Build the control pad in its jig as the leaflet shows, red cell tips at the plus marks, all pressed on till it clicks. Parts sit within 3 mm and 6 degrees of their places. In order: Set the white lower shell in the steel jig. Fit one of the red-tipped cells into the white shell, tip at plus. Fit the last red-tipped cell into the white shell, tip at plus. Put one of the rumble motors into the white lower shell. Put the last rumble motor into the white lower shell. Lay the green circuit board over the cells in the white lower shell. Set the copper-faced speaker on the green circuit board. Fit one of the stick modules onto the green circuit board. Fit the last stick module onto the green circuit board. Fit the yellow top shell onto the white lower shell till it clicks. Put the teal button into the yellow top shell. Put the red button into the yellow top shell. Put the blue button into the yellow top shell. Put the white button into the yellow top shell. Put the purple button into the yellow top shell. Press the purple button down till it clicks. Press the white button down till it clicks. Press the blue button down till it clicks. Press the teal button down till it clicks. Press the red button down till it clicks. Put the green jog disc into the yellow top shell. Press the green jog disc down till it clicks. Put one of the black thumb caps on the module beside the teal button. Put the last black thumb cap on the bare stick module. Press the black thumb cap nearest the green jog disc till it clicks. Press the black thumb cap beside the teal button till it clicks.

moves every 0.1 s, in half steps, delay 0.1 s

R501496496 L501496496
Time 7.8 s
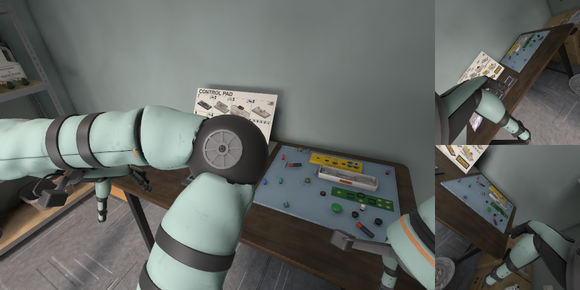C531 R560588300500600500564500577081t513490603i518589604m503590605e600543231 L448575330500600500436500423080t513510603i518411604m503410605e501532302

B501503501
R500498498 B504510503
B507519506
B511528509
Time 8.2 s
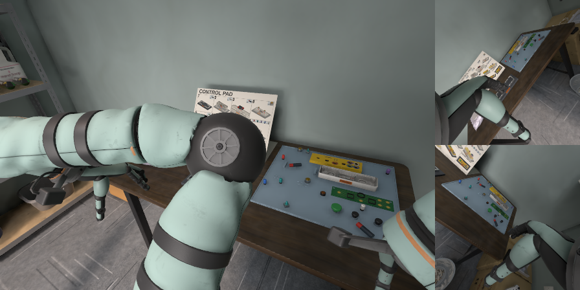C531 R559588302500600500563500577081t513490603i518589604m503590605e599543233 L447574332500600500437500423080t513510603i518411604m503410605e500532304

B514537511
B517545513
B519551516
B521556518
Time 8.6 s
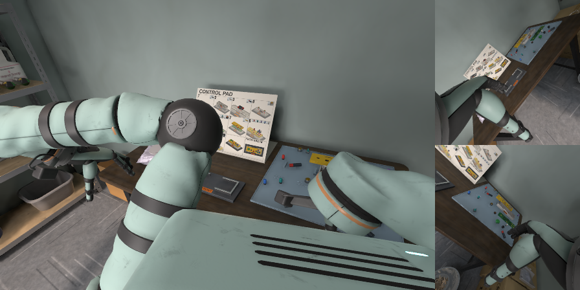C531 R545588321500600500560500580081t513490603i518589604m503590605e590543251 L432575347500600500440500420080t513510603i518411604m503410605e488533319

L496498499 B522560518
B523562519
B523562520
B523562519
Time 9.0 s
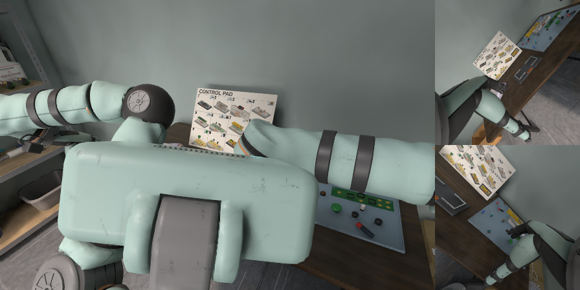C531 R523588349500600500556500583081t513490603i518589604m503590605e573543280 L409575368500600500444500417080t513510603i518411604m503410605e467532342

B522560518
B521556517
R501496494 B519550516
B517544514
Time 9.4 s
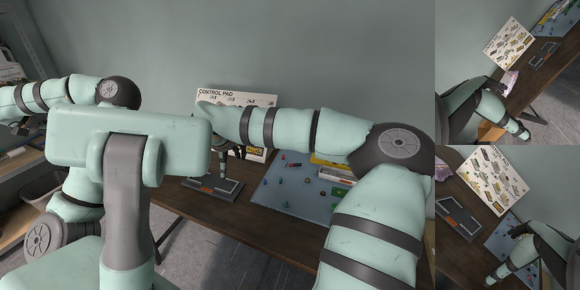C531 R500588374500600499551500586081t513490603i518589604m503590605e553543309 L385575387500600500449500414080t513510603i518411604m503410605e444532365

B514537511
B511528509
B507519506
B504510503
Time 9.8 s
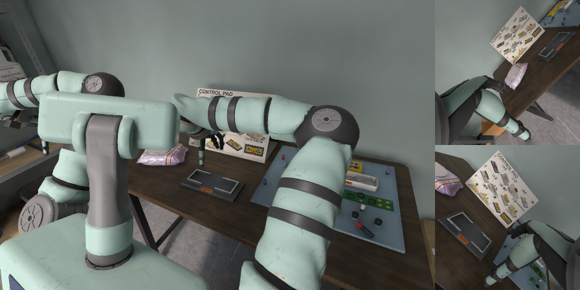C531 R487588388500600499548500588081t513490603i518589604m503590605e541543326 L371575398500600500452500412080t513510603i518411604m503410605e430532378

B505502503
B514498510
B528498518
B539499525
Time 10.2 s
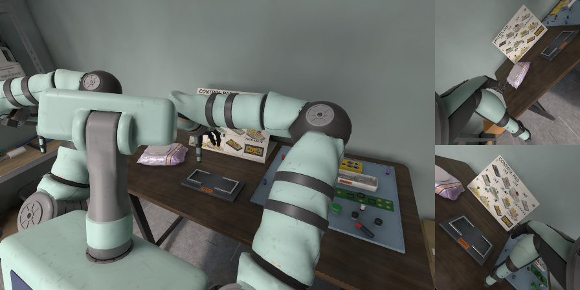C531 R486587392500600501546500589081t513490603i518589604m503590605e540543333 L370574398500600501454501411080t513510603i518411604m503410605e428532382

B546499530
B549499532
B546499530
B537499525
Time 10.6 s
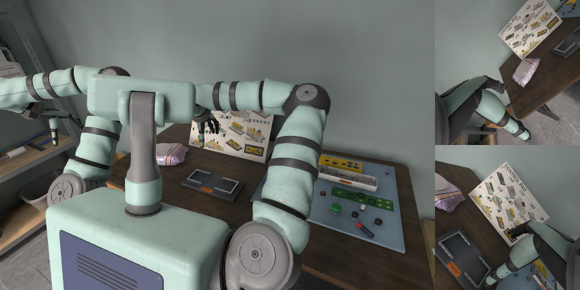C531 R485589417500600499538501592081t513490603i518589604m503590605e543543358 L369575413500600499462499408080t513510603i518411604m503410605e427533399

B526499517
B512499508
hold
hold
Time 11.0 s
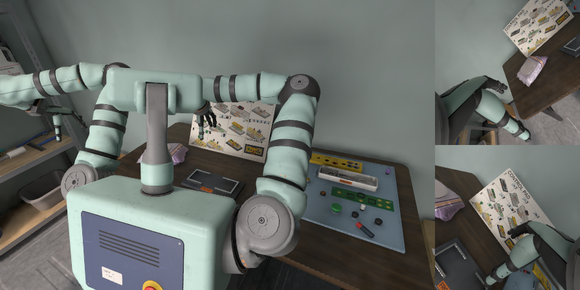C531 R483589426500600499534501594081t513490603i518589604m503590605e544543374 L367575417500600499466500406080t513510603i518411604m503410605e426532408

hold
hold
hold
hold
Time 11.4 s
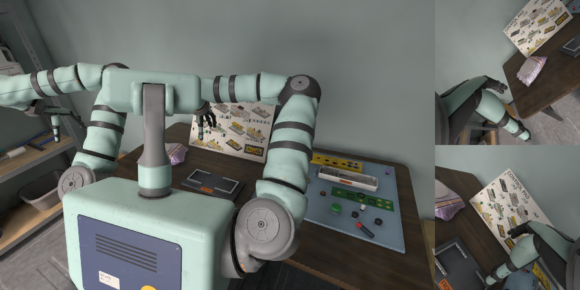C531 R483588425500600500534500594081t513490603i518589604m503590605e544543374 L367575416500600500466500406080t513510603i518411604m503410605e426532408

hold
hold
hold
R519498497t500501501i500499501m500498500 L506500501500504500500
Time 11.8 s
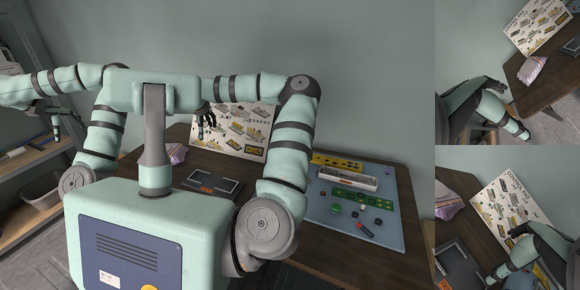C531 R483588425500600500534500594081t513490603i518589604m503590605e544543374 L367575416500600500466500406080t513510603i518411604m503410605e426532408

R539500494500502500500t500505501i500495501m500495500 L511504506500508500500
R572500491500504500500t500504501i500495501m500495500 L520508513500514500500
R601500487500504500500t500507501m500499500 L530512519500522500500
R617502485500504500500t500518502i500493501m500496500 L539516526502528500500
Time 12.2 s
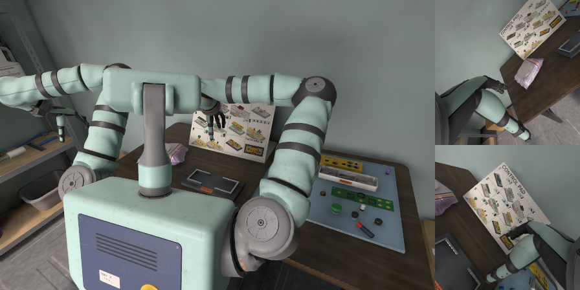C531 R494589424500600500536500593077t513494604i518581607m503585605e552544371 L370577419500600499458499409080t513510603i518411604m503410605e428533408

R626504484500506500500t500502500i500503499m500499500 L542522531502532500500
R628504485500506500500t500509501i499500500m500495500 L544524533500534500500
R626502484500506498500t500491499i500508498m500501500 L544524533500534500500
R626502484498506498500t500493499m500501500 L544524533502534500500
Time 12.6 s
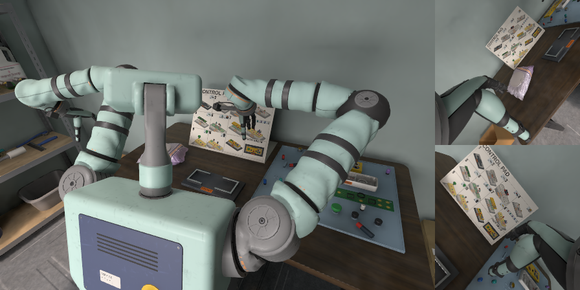C531 R522590422499600500539500592064t513503606i517578607m503582605e571549356 L380583426500600499437499422080t513510603i518411604m503410605e433534407

R626502484498506500500 L544524533502534500500
R626504484500506500500 L542524533500534500500
R625504486500506498500 L542524533500534498500
R625502486500506498500 L541524535502534498500
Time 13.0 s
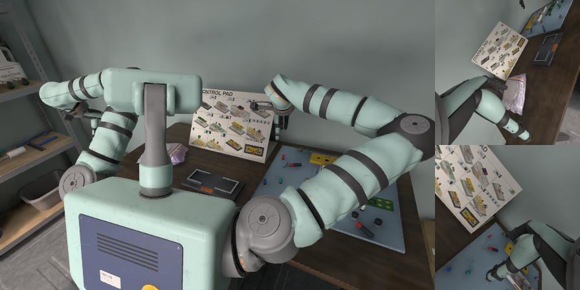C531 R550592419499600500543500590074t513495604i517580607m503584605e583555339 L389589434500600499419499441080t513510603i518411604m503410605e437536407

R626502484500508498500 L541526535502534500500
R626504484500508498500 L542526533500534500500
R625504486500506498500 L544524533500534498500
R623502486500506500500 L541524535502534498500
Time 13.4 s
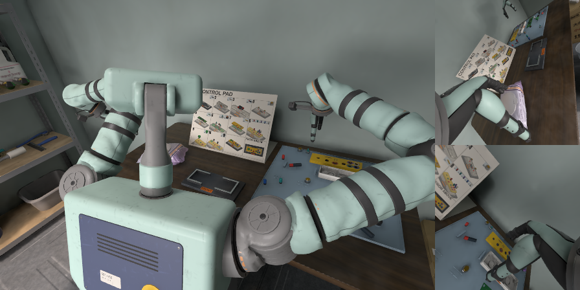C531 R578593416500600500547500588074t513495604i517580607m503584605e589561325 L399595442500600499406500465080t513510603i518411604m503410605e440539408

R619506486500506500500 L541524535502534500500
R605522487500504498500 L541526535500534500500
R586540491500504498500 L541526535500534500500
R555556494 L539526534502534498500
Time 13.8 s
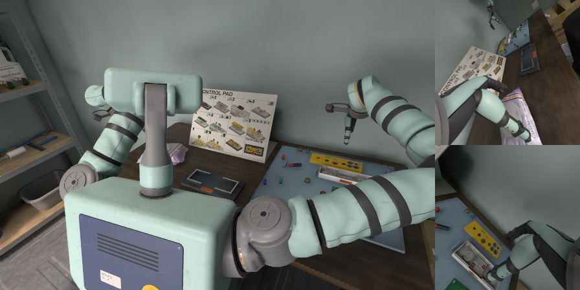C531 R604597413499600500550501586074t513495604i517580607m503584605e590564319 L409601450500600499400500491080t513510603i518411604m503410605e442543410

R527564496500502498500 L539524534502534498500
R509564497 L540524532500534500500
R500562498 L542524533500534500500
R498562500 L541524535502534498500
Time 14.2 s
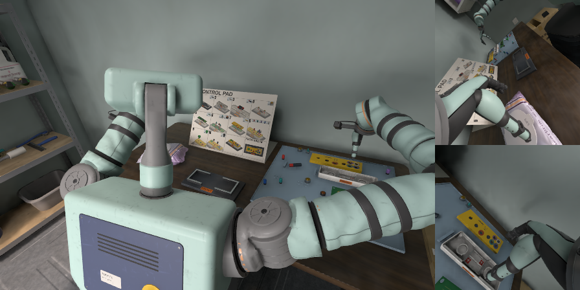C531 R610612413500600499551501586074t513495604i517580607m503584605e591568318 L418607458499600499402500517080t513510603i518411604m503410605e443547413

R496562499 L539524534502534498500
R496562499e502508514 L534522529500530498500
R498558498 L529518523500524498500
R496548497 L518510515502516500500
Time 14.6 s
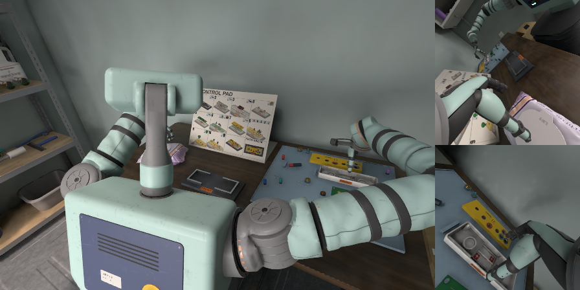C531 R610627413500600500551500586074t513495604i517580607m503584605e592570319 L427613465500600499409500541080t513510603i518411604m503410605e442552417

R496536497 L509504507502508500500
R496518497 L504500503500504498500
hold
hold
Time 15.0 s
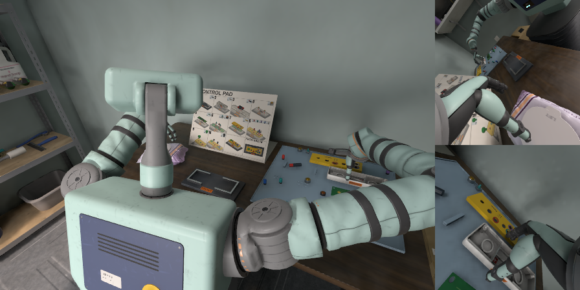C531 R610634413500600500551500586074t513495604i517580607m503584605e592572320 L430614467500600500412500547080t513510603i518411604m503410605e441555418

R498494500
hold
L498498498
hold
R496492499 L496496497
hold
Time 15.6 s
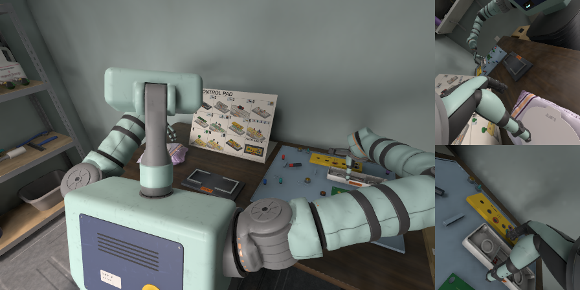C531 R610634413500600500551500586074t513495604i517580607m503584605e592572320 L430614467500600500411500546080t513510603i518411604m503410605e441555418

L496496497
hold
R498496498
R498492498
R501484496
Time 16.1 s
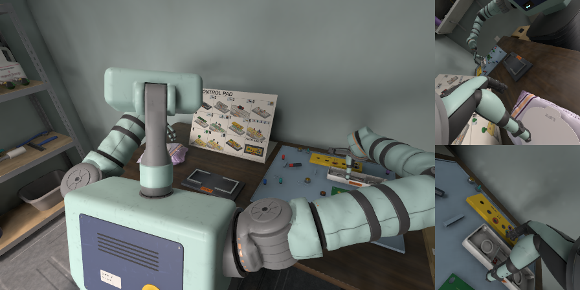C531 R610633413500600500551500586074t513495604i517580607m503584605e592572320 L429614467500600500411500546080t513510603i518411604m503410605e441554418

R507480491500502500500
R527484482500504500500
R536494475502506500500
R525508482 L498498498
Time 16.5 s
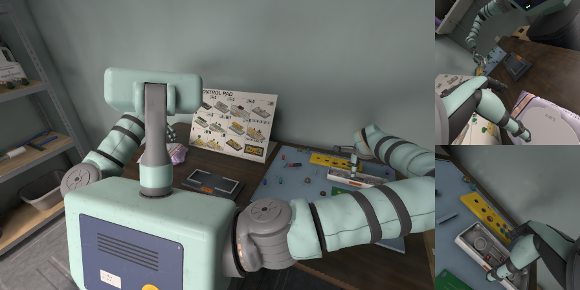C531 R614631410500600500553500585074t513495604i517580607m503584605e592571318 L429614467500600500411500546080t513510603i518411604m503410605e441554418

R507516493
hold
hold
hold
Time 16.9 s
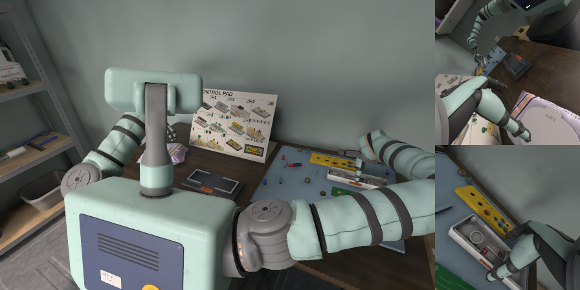C531 R616633409500600500554500584074t513495604i517580607m503584605e592572317 L429614467500600500411500546080t513510603i518411604m503410605e441554418

hold
R498504502500498498500t500504500m500496500
R497514504498496498500t500505500i500502499m500495500
R498520502498496500500t500505500i500502499m500495500
R498520500t500505500i501502499m500495500
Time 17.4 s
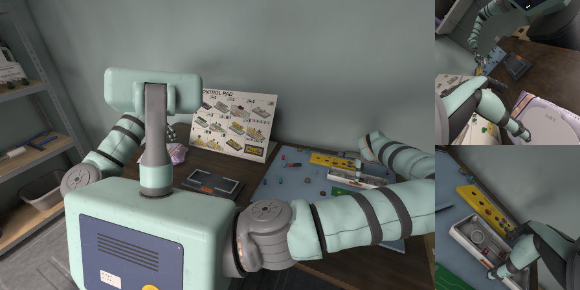C531 R616635409500600500553500585070t513498605i517580607m503581605e592572318 L429614467500600500411500546080t513510603i518411604m503410605e441554418

R498512498t500505500i501503498m500495500
R498504500t500505500i500504498m500495500
Rt500505500i500508498m500495500
Rt500505500m500495500
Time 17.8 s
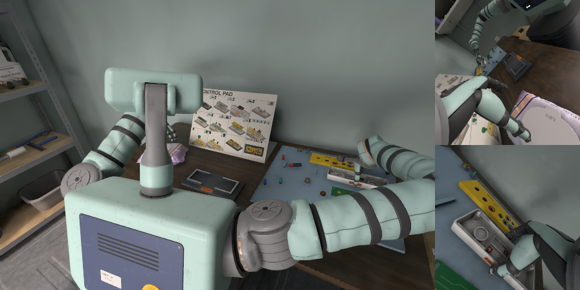C531 R616639409500600500552500585060t513504605i518579607m504575605e593573319 L429614467500600500411500546080t513510603i518411604m503410605e441554418

Rt500501500m500499500
Rt500513499i500494501m500496499
R496496497t501526497i499484503m500492499
Rt502534493i499478503m500487498
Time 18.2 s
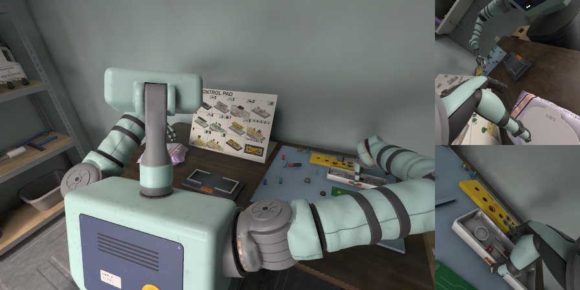C531 R616639410500600500552500585060t513506604i518584606m504574605e593573319 L429614467500600500411500546080t513510603i518411604m503410605e441554418

Rt501529493i500483501m500484497
Rt501531492i500482500m501480497
R498494500
R498480500i500484500m501482497
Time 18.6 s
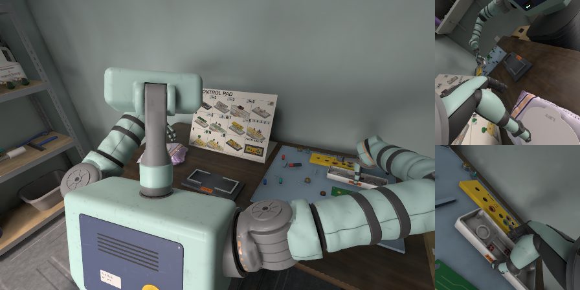C531 R616639409500600500552500585052t513511605i517576608m503575605e593573319 L429614467500600500411500546080t513510603i518411604m503410605e441554418

R490464499
R455458501
R419460504
R392472506500500502500
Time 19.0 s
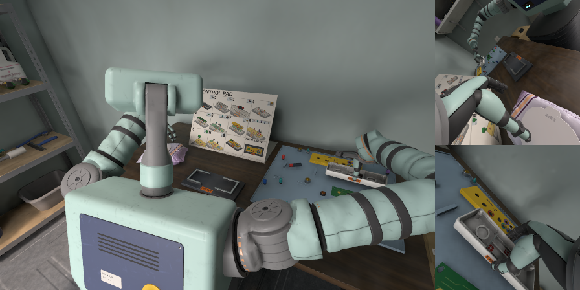C531 R612634410500600500552500585052t513510605i518575608m504574605e592572317 L429614467500600500411500546080t513510603i518411604m503410605e441554418

R377486508
R371492509498498502500e497490534
R371494509497498504500e497492546
R369492509e496494556
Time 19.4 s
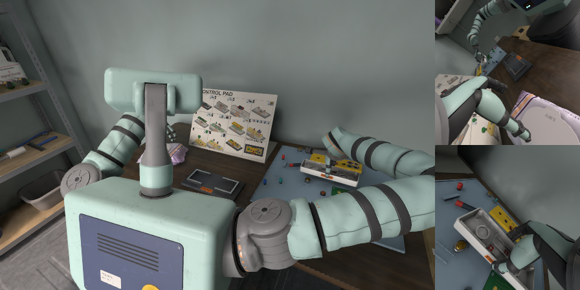C531 R587630411500600499552501586052t513510605i518575608m504574605e592570320 L429614467500600500411500546080t513510603i518411604m503410605e441554418

R370492507e492494568
R370494507498498502500
R371494509
R371494509497498504500
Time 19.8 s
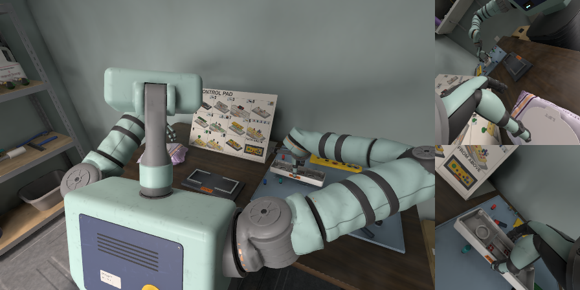C531 R559629413498600498551502586052t513510605i518575608m504574605e590568333 L429614467500600500411500546080t513510603i518411604m503410605e441554418

R372494507
R372492507
R374492507500500502500
R374494507
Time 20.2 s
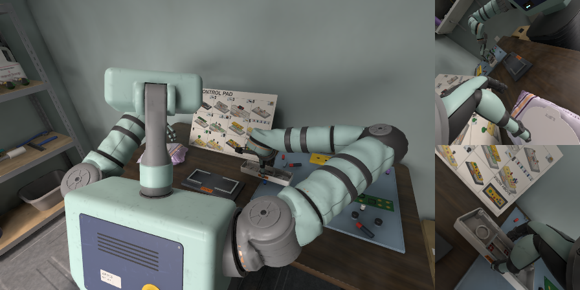C531 R531629415497600497551504586052t513510605i518575608m504574605e581567355 L429614467500600500411500546080t513510603i518411604m503410605e441554418

R374494507497498504500
R374492507
R376494506
R384500505500498502500
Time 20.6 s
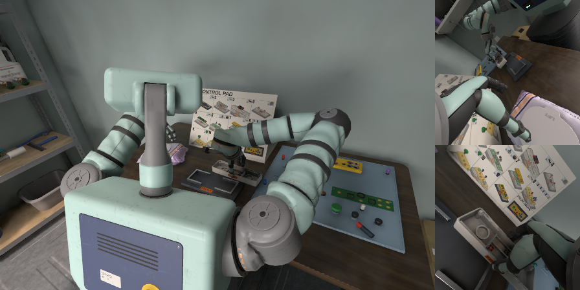C531 R503628417496600496550506586052t513510605i518575608m504574605e562564376 L429614467500600500411500546080t513510603i518411604m503410605e441554418

R400506505
R437516503
R474522500
R494514497
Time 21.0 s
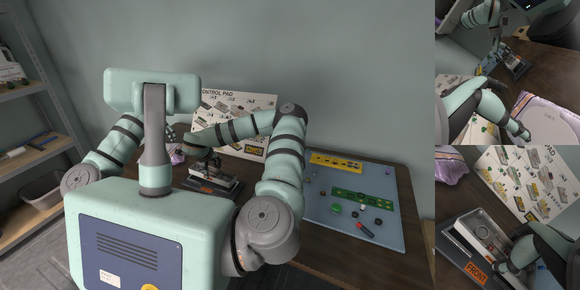C531 R482630418496600495550506586052t513510605i518575608m504574605e543565386 L429614467501600500411501546080t513510603i518411604m503410605e441554418

R502502498
R502498498500500502500
hold
hold
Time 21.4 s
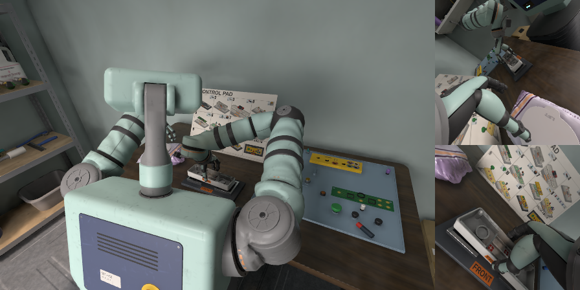C531 R481632418495600495550507586052t513510605i518575608m504574605e542567387 L429614467500600500411501546080t513510603i518411604m503410605e441554418

R504502499500496500500
R506506501498494500500
R506504501
R502500498
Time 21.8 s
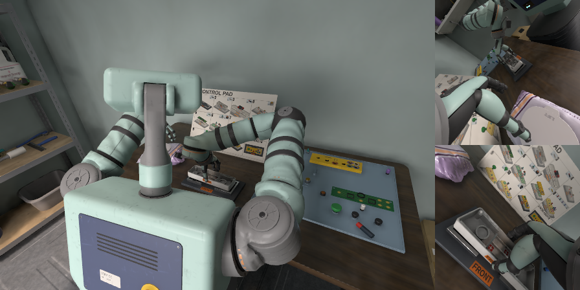C531 R482634419495600494548508588052t513510605i518575608m504574605e543568387 L429614467500600500411501546080t513510603i518411604m503410605e441554418

R503500496
R505498495
R503498496498500498500
R500500498497500495500
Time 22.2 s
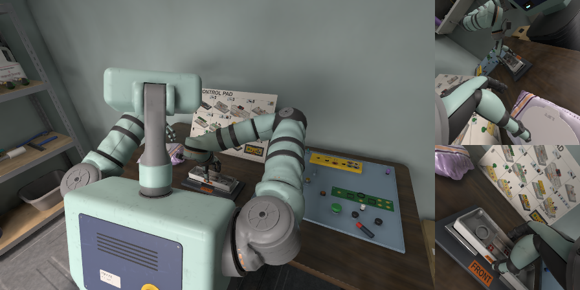C531 R483634418495600494547508588052t513510605i518575608m504574605e544568387 L429614467500600500411501546080t513510603i518411604m503410605e441554418

R500500502
R502498502500500498500
R500500498507500497500
R497502495513500494500
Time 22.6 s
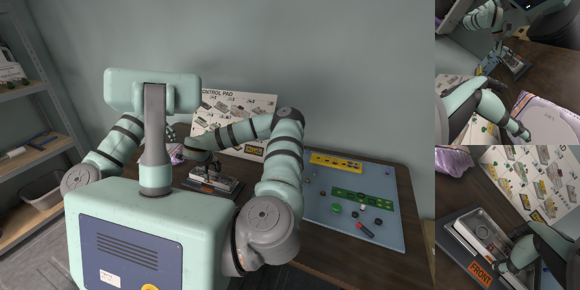C531 R483635419497600492548508588052t513510605i518575608m504574605e543568387 L429614467500600500411501546080t513510603i518411604m503410605e441554418

R497508495
R499512496
R501508496
hold
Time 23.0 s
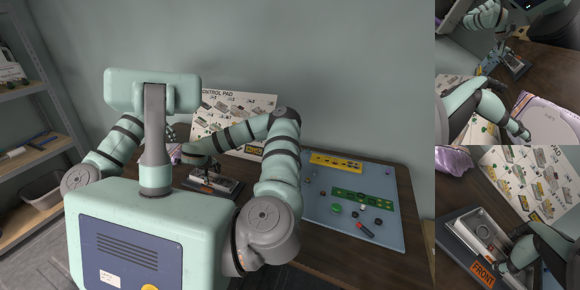C531 R482637419500600498548502588052t513510605i518575608m504574605e540568388 L429614467500600500411501546080t513510603i518411604m503410605e441554418

hold
Rt500517497i500493500m500491499
R500496498t500499500i500499500m500499500
Ri500501500m500501500
R500494498t500499500i500502500m500502500
R500488498t500499500i500502500m500502500
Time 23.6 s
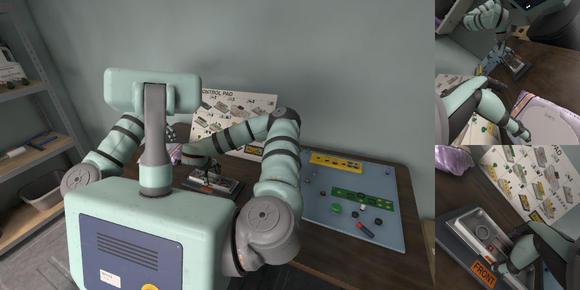C531 R482637419500600498548502588056t513507605i518576607m504575605e540568388 L429614467500600500411501546080t513510603i518411604m503410605e441554418

R500480498t500498500i500502500m500503500
R500466498t500492500i500506499m500505500
R500458498t500491500i500508498m500503500
R500464498t500494500i500507498m500501500e505490495
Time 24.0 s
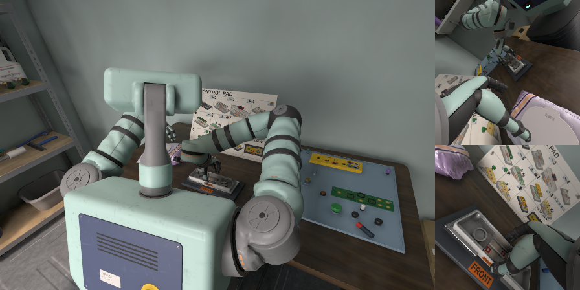C531 R482633419500600498548502588062t513505605i518580607m504579605e541565387 L429614467500600500411501546080t513510603i518411604m503410605e441554418

R501474496e505496497
R500486498i500501500e502498498
R500492498i500499500e500502500
Ri500498500
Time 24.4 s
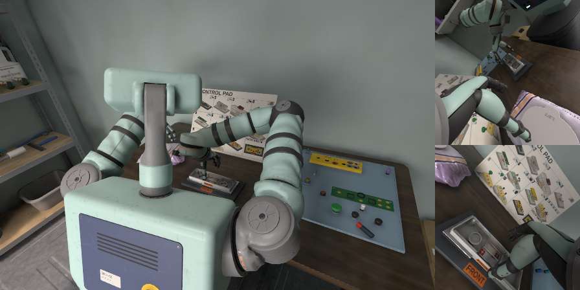C531 R482628419500600498548502588072t513498605i518585606m504580605e541562386 L429614467500600500411501546080t513510603i518411604m503410605e441554418

Ri500497500
Ri500497500
Ri500497500
R502498498
R503500496
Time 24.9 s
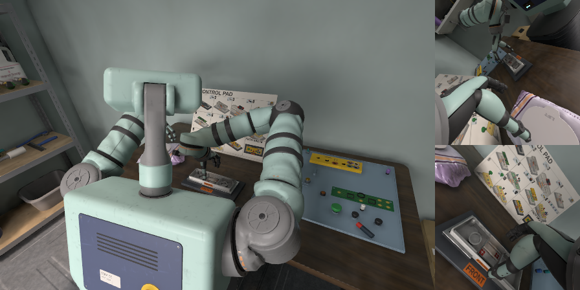C531 R482628419500600498548502588069t513498605i518581606m504580605e541562386 L429614467500600500411501546080t513510603i518411604m503410605e441554418

hold
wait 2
Rm500499500
Rt500498500i499503500m500488498
Rt500495499i497506499m500467485
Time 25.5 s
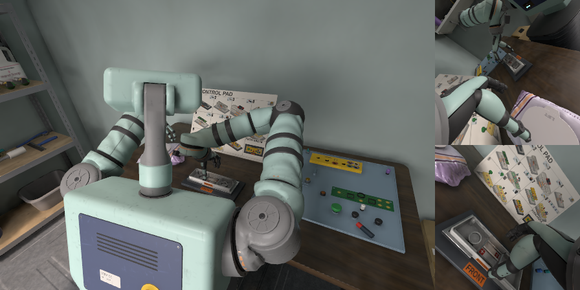C531 R482628418500600498548502588069t513498605i518580606m504580605e541563386 L429614467500600500411501546080t513510603i518411604m503410605e441554418

Rt500492499i496508499m501462469
Rt500493498i496506498m502471465
Rt500495499m501487475
hold
